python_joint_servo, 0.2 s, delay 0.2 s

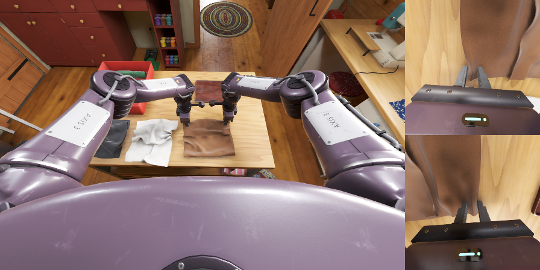R joints 77 7 -124 45 -55 15 47, 556 -132 13, -2 0 -100, 100 0 -2, 24. L joints 77 2 -126 45 -55 16 52, 549 88 13, -2 0 -100, -100 -1 2, 24. Torso joints 824. Base. Head 0 63. Camera 97 0 718, 46 0 -89, 0 -100 0
right.servo_j([1.337, 0.127, -2.172, 0.794, -0.966, 0.268, 0.813])
right.gripper.move(0.024)
left.servo_j([1.339, 0.033, -2.203, 0.780, -0.957, 0.281, 0.908])
left.gripper.move(0.024)
torso.move(0.824)
base.move(0.000, 0.000, 0.000)
head.move(-0.001, 1.100)

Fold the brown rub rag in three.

right.servo_j([1.330, 0.110, -2.179, 0.762, -0.966, 0.277, 0.806])
right.gripper.move(0.014)
left.servo_j([1.343, 0.048, -2.196, 0.811, -0.953, 0.262, 0.917])
left.gripper.move(0.014)
head.move(0.000, 1.099)
